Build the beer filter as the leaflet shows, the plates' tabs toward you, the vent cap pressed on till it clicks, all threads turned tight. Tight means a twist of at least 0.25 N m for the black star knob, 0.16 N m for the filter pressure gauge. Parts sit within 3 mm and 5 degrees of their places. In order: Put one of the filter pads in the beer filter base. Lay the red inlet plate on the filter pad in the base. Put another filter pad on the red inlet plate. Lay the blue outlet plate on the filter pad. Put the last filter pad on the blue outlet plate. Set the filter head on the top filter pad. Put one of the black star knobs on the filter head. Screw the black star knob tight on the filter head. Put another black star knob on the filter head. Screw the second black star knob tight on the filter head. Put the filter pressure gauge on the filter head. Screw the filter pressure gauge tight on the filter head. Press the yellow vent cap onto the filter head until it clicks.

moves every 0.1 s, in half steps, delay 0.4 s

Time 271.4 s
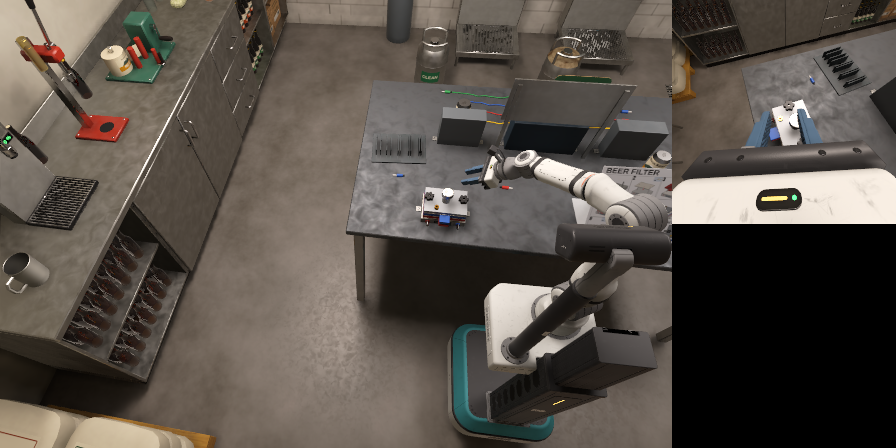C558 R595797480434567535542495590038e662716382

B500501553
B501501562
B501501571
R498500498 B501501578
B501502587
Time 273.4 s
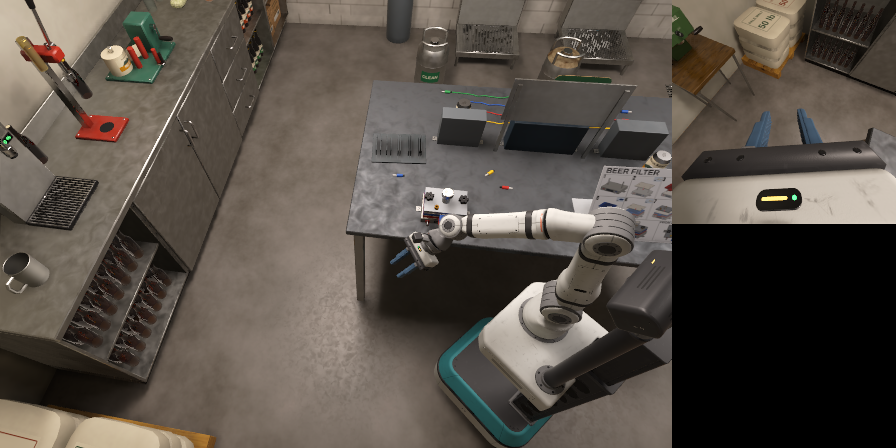C558 R526798382432567471457495590038e645716371

R511492503 B501509587
B500508586
B498505584
B500508581
B500510572
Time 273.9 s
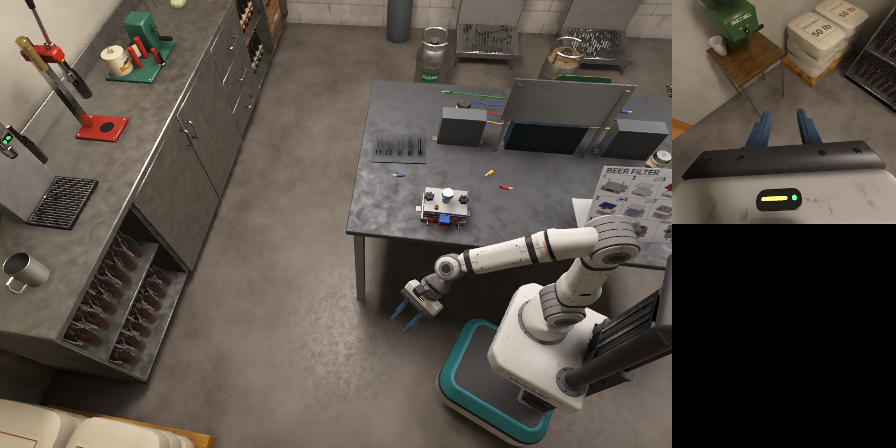C558 R526795339443566452432494573038e639716364

B498507563
B498508562
B499511552
B497509544
R503496506 B496509539
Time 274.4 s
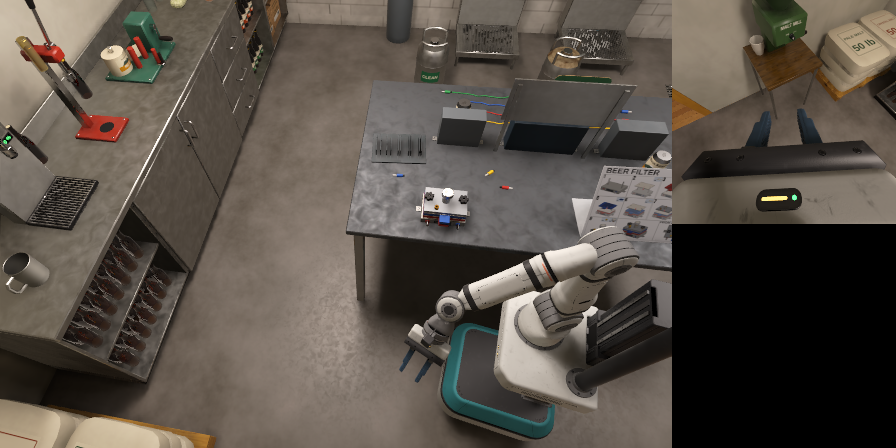C558 R530798308456568441417495556038e638716360

B498510531
B498510524
R498502500
R503498508 B501510510
B505511506
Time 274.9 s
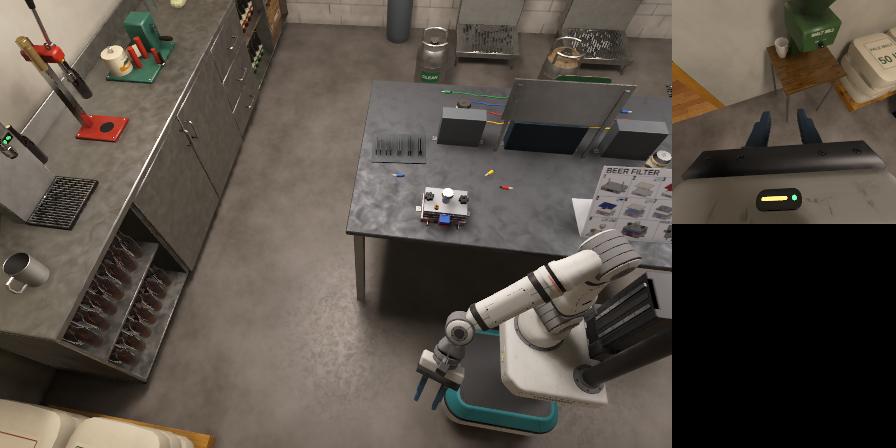C558 R539796293463567435411494545038e638716357

B509510503
B513510499
B517510495
B521510490
R498500500 B525509488
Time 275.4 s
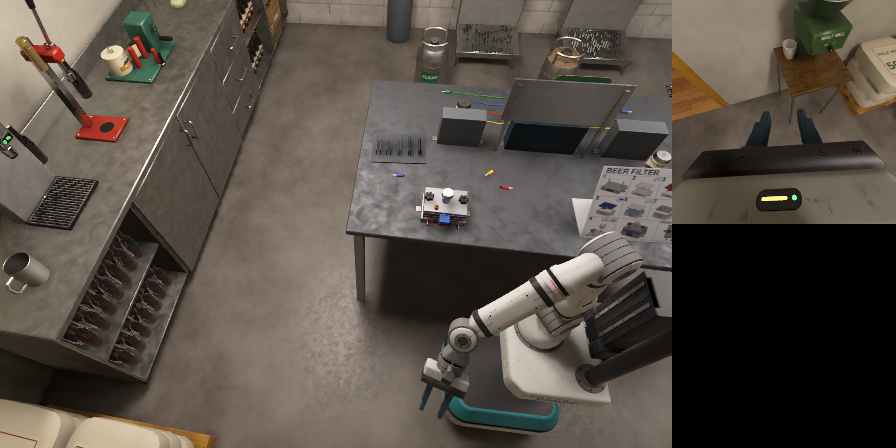C558 R540797288466567434409495541038e636716356

B529509485
B532508483
B535508482
B539507482
B542507482
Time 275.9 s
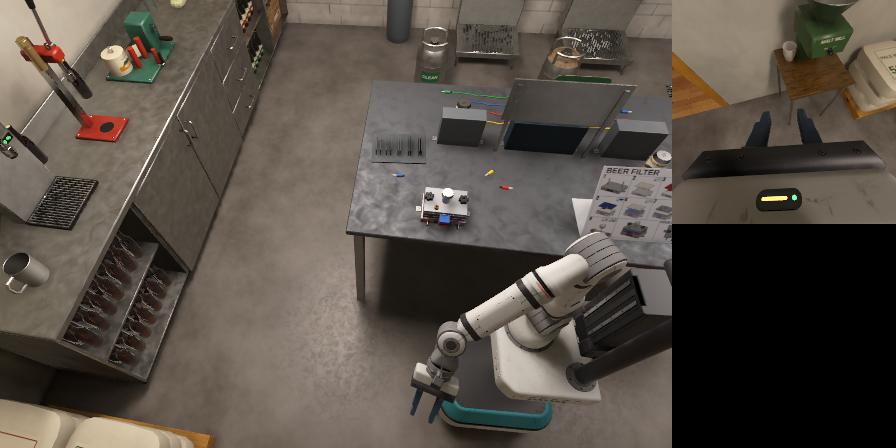C558 R532797286468567433408494539038e625716357

B545506482
B548505481
B550505481
B552504481
B555503481
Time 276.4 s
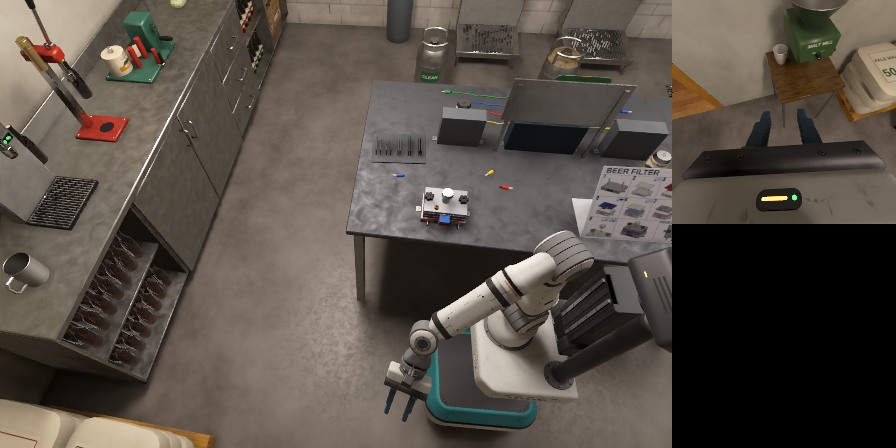C558 R513797288468567433408495539038e606716359

B557502481
B558502481
B559501481
B560500481
B561499481
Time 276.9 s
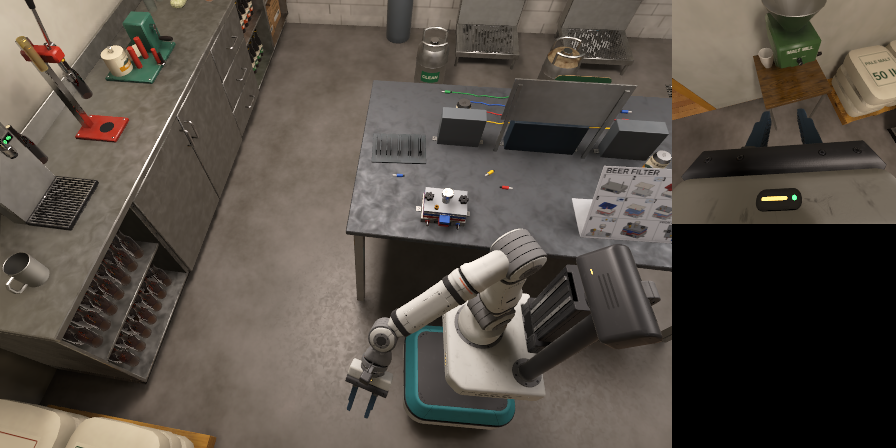C558 R487797290468567433408494539038e579716361

B561499482
B562498483
B562497485
B561497487
B560496490
